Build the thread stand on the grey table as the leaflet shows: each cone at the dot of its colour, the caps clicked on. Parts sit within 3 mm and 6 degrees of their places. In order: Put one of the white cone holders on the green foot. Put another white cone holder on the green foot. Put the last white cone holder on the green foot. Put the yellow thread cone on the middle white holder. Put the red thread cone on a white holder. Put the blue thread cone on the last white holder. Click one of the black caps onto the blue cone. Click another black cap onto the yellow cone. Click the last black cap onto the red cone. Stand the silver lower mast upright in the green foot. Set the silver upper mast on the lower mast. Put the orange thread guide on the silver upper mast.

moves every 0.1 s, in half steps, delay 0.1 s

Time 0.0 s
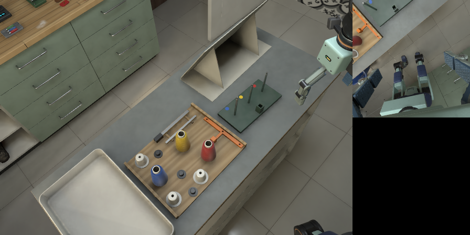C557 R585658366500600500594500535138e587574279

hold
B502500505
B506501517
B511502533
B516504548
B520505559
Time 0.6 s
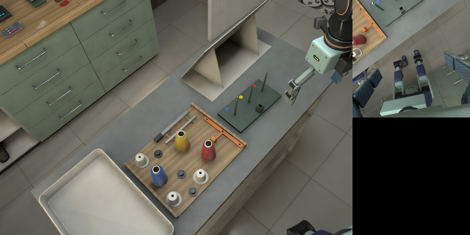C557 R573658368499600500590501544138e583574282

B522505566
B522505568
B522505566
B519504557
B515503544
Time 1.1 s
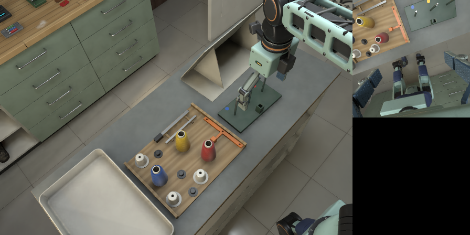C557 R540658369500600500577500564138e570574287

B510503531
B504501514
hold
hold
hold
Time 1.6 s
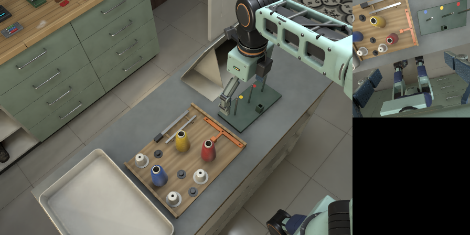C557 R533658367500600500573500568138e567574288

hold
hold
R496498516503510504500
R491494536504522509500
R483490559507534513500
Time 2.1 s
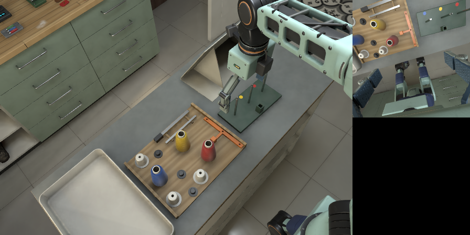C557 R532658371497600501578502562138e565575289

R478488577510544516500
R476486586510550519500
R476484594511556522500
R476484598513558523500
R475484597513556523500
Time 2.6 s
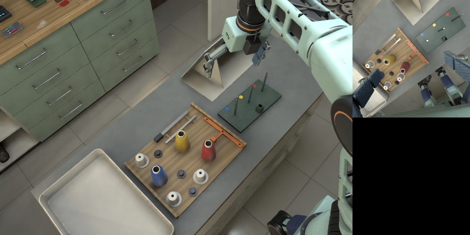C557 R526654395484597516597513519138e553579298

R473484596513556523500
R475484597513558523500e458524530
R476482595514556521500
R475482597516558522500
R475484597515558523500
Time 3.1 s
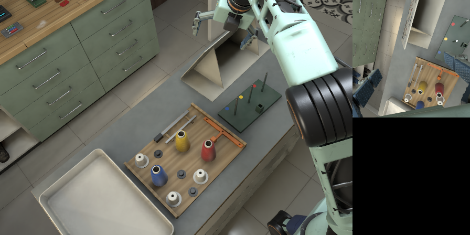C557 R519649421479591537589533469138e542586308

R475482597515556523500
R475482597514556521500
R475482597514558521500
R475482597516556522500
R476482594516554522500
